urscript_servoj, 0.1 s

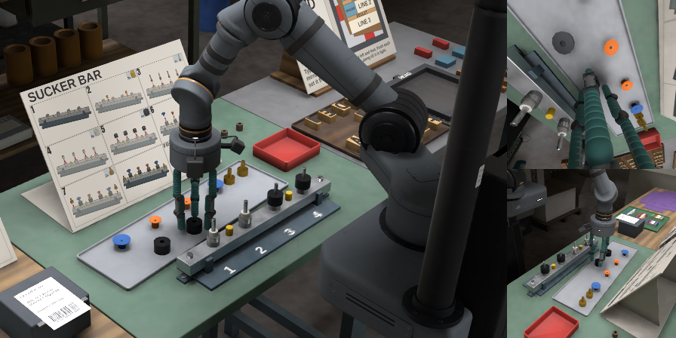R joints 30 -53 46 105 -9 34 -91, 539 65 33, 0 -1 -100, 96 26 -1, 46. Torso joints 822. Camera -468 1065 1046, 55 -64 -53, -74 -67 5
servoj([0.5300, -0.9304, 0.7988, 1.8345, -0.1618, 0.5966, -1.5824])
rq_move(163)
set_torso([0.822])

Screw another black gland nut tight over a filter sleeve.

servoj([0.5769, -0.9898, 0.8324, 1.8038, -0.1596, 0.5911, -1.5681])
